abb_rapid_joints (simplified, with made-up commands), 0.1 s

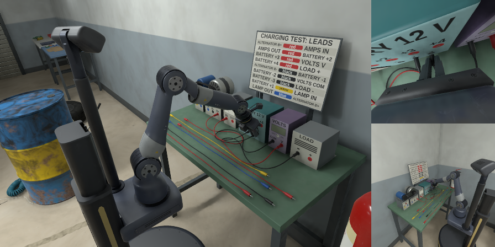R joints 12 31 86 9 35 -18, 605 -97 49, 49 -1 -87, -1 -100 1, 11. Torso joints 398. Base. Camera -215 -816 723, 45 75 -48, 82 -56 -10
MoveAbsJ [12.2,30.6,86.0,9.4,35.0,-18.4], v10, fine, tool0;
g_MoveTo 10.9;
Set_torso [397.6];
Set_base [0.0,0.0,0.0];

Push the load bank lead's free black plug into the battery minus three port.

MoveAbsJ [12.0,31.6,84.6,9.5,34.5,-18.2], v80, fine, tool0;
g_MoveTo 0.0;
Set_base [0.2,0.0,0.0];
